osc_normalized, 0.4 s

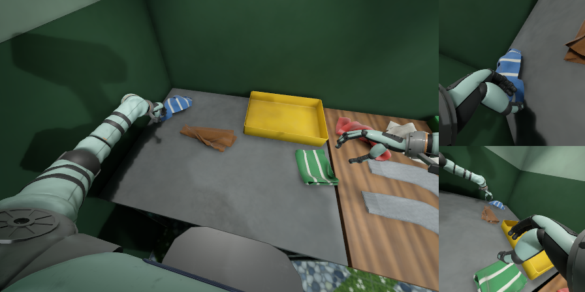R 457 -268 982, -13 46 -88, 68 68 26, 39, tips 13 13 104, 18 65 105, 3 65 105. L 617 460 819, 10 12 -99, -99 11 -9, 24, tips 13 -22 104, 18 -58 105, 3 -58 105. Base. Head 14 49. Camera 121 19 1382, 56 16 -81, 25 -97 -3

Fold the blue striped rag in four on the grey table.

[0.000, 0.000, 0.000, 0.000, 0.000, 0.000, 0.02, 0.000, 0.000, 0.000, 0.000, 0.000, 0.000, 0.000, 0.000, 0.000, 0.072, 0.031, -0.104, 0.086, 0.040, -0.269, 0.36, 0.000, 0.000, 0.000, 0.000, 0.000, 0.000, 0.000, 0.000, 0.000, 0.000, 0.000, 0.000, 0.000, 0.000]
